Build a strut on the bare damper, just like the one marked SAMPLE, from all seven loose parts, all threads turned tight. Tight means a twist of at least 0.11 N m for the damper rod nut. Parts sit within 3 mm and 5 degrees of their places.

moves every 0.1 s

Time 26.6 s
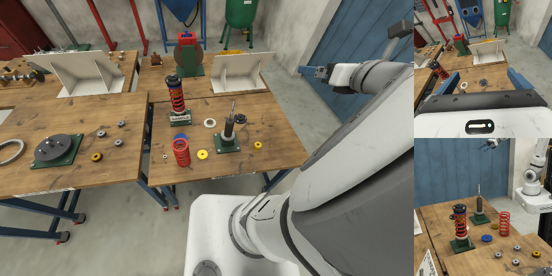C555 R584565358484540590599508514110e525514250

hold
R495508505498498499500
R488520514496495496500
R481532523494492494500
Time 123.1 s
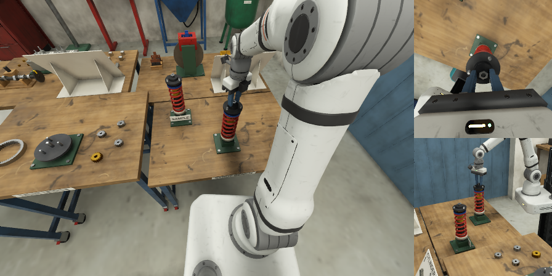C555 R530617377500600500573500569029e538517294

R501499500500443500500
R500500500500442500500
R500500500500442500500
R500500500500441500500
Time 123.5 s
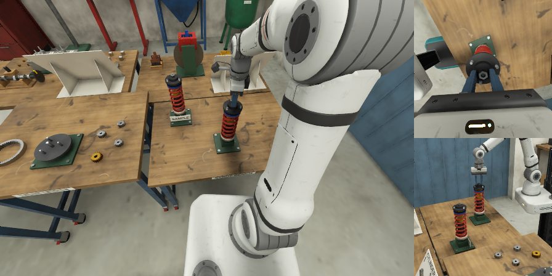C555 R530617377500600500501500600029e538517294

R500499500499441500500
R500500499499442500500
R500500500500442500500
R500500500500442500500
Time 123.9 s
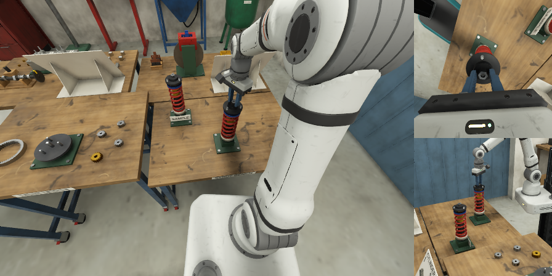C555 R530617377500600500429500570029e538517294

R500499500500441500500
R500500500499441500500
R500500500500442500500
R500500500500442500500
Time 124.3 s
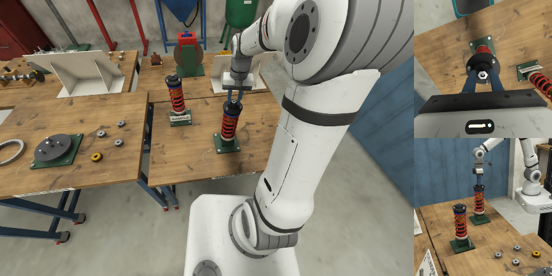C555 R530617377500600500400500497029e538517294

R500500499500442500500
R500500499500441499500
R500500500500441500500
R500499500500442500500
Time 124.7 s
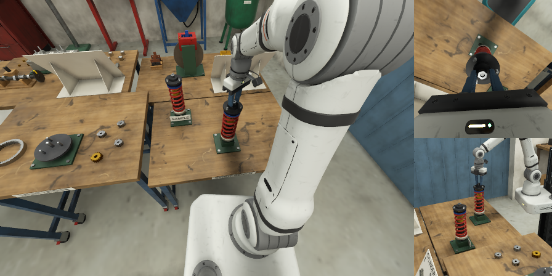C555 R530617377500600500433500426029e538517294

R501499500500442500500
R500500500500442499500
R500500500500441500500
R500500500500441500500
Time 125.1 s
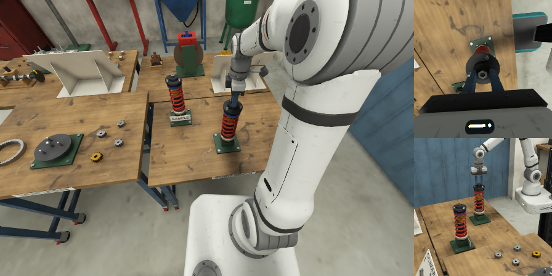C555 R530617377500600500507500400029e538517294

R501500500500442500500
R500500499500442499500
R499500499500442500500
R500500500500454500500
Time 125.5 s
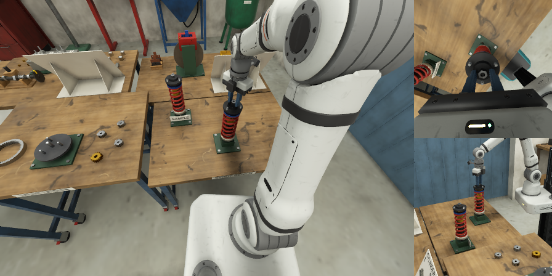C555 R530617377500600500576500435029e538517294

R501499500500475500500
hold
hold
R500500500500500500471
hold
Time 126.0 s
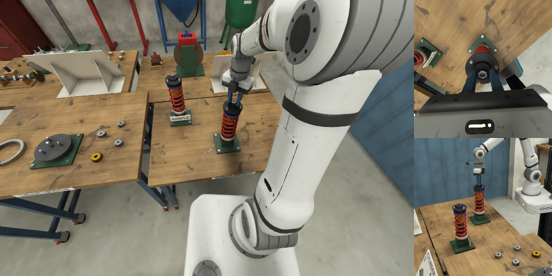C555 R531617377500600500584500446029e538517294

hold
hold
hold
hold
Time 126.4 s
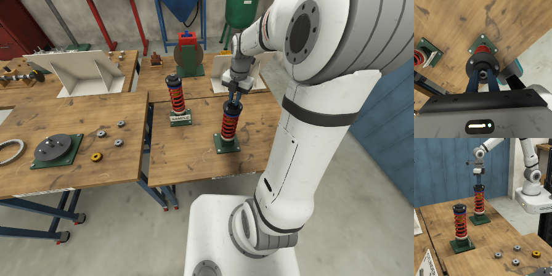C555 R530617377500600500584500446018e538517294

R500500499500512500500
R500500499500534500500
R500500499500551500500
R500500499500558500500
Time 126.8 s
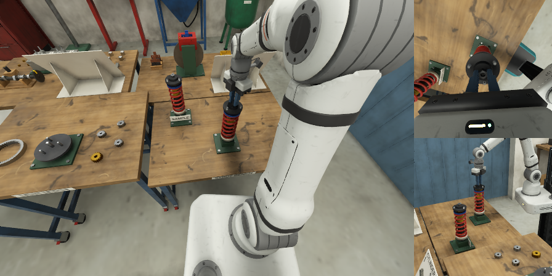C555 R530617377500600500549500413018e538517294

R500500499500559500500
R501500499500559500500
R501500499500559500500
R501500499500559500500
